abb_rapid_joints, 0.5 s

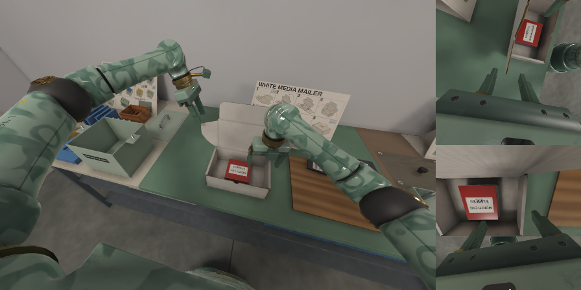R joints 64 14 -60 86 107 -135 97, 492 -62 983, 2 1 -100, 21 -98 -1, 95. L joints 95 37 -85 68 137 -102 -27, 578 209 1097, -1 -35 -94, -100 -1 1, 45. Torso joints 386. Base. Head 14 46. Camera 128 20 1424, 68 17 -72, 25 -97 0
T_ROB_R: MoveAbsJ [64.2,14.0,-59.7,86.5,107.2,-134.7,97.1], vmax, fine, tool0;
T_ROB_R: g_MoveTo 94.6;
T_ROB_L: MoveAbsJ [95.2,36.8,-85.2,68.1,137.4,-101.7,-26.9], vmax, fine, tool0;
T_ROB_L: g_MoveTo 45.1;
Set_torso [385.7];
Set_base [0.0,0.0,0.0];
Set_head [14.4,45.7];

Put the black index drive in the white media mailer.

T_ROB_R: MoveAbsJ [58.5,28.3,-52.5,97.1,112.2,-139.3,72.2], vmax, fine, tool0;
T_ROB_R: g_MoveTo 80.8;
Set_head [14.3,45.8];
